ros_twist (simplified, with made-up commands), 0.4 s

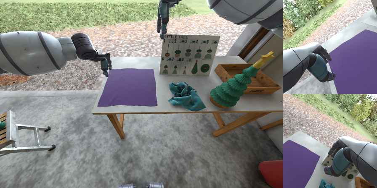R 761 -100 376, 0 1 -100, 100 -1 0, 50, tips 21 23 153, 30 93 155, 5 93 154. L 767 233 130, 0 0 -100, -100 2 0, 50, tips 21 -23 153, 29 -93 155, 6 -93 155. Base. Head 0 52. Camera 218 1 564, 62 0 -78, 0 -100 0

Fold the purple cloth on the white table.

right_twist: {linear: {x: 0.000, y: 0.000, z: 0.000}, angular: {x: 0.00, y: 0.00, z: 0.00}}
right_gripper: {position: 0.050}
right_thumb: {thumb_x: 0.000, thumb_y: 0.000, thumb_z: 0.000}
right_index: {index_x: 0.000, index_y: 0.000, index_z: 0.000}
right_middle: {middle_x: 0.000, middle_y: 0.000, middle_z: 0.000}
left_twist: {linear: {x: 0.000, y: 0.000, z: 0.000}, angular: {x: 0.00, y: 0.00, z: 0.00}}
left_gripper: {position: 0.050}
left_thumb: {thumb_x: 0.000, thumb_y: 0.000, thumb_z: 0.000}
left_index: {index_x: 0.000, index_y: 0.000, index_z: 0.000}
left_middle: {middle_x: 0.000, middle_y: 0.000, middle_z: 0.000}
cmd_vel: {linear: {x: -0.002, y: 0.057}, angular: {z: 0.000}}
head: {pan: 0.00, tilt: 0.00}
